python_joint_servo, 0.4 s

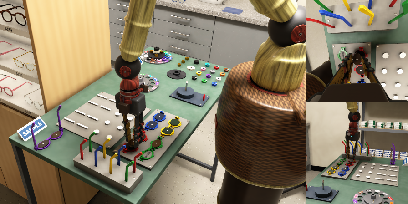R joints -10 45 6 116 12 16 -66, 500 104 48, -7 5 -100, 90 -43 -8, 29. Torso joints 414. Base. Camera 378 920 754, 6 -83 -55, -100 -9 3
arm.servo_j([-0.182, 0.783, 0.103, 2.030, 0.217, 0.285, -1.151])
arm.gripper.move(0.029)
torso.move(0.414)
base.move(0.000, 0.000, 0.000)

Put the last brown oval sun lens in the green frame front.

arm.servo_j([-0.271, 0.746, 0.154, 2.102, 0.268, 0.210, -1.126])
arm.gripper.move(0.025)
